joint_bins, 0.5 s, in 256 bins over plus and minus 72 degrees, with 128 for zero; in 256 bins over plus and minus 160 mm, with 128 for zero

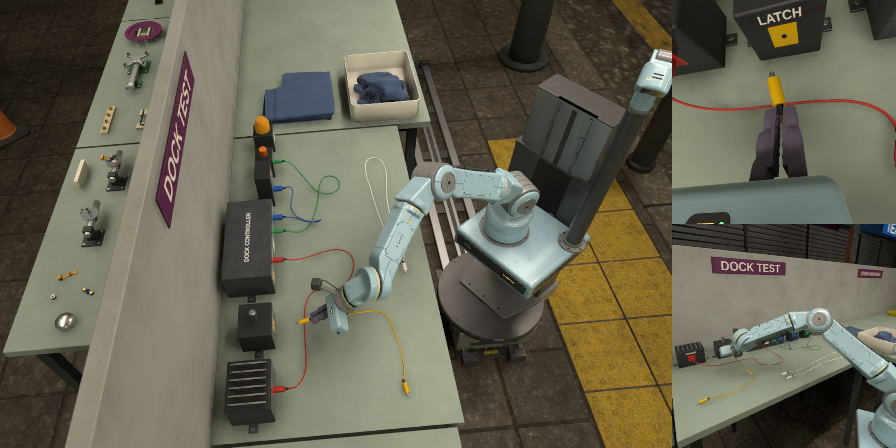R joints 15 51 36 70 106 -54 101, 821 -46 76, 69 -40 -60, -51 -86 -1, 4. Torso joints 388. Base. Camera 1162 559 1297, -37 -52 -77, -78 62 -5

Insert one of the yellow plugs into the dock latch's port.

122 142 124 100 140 114 125 0 128 128 128 128
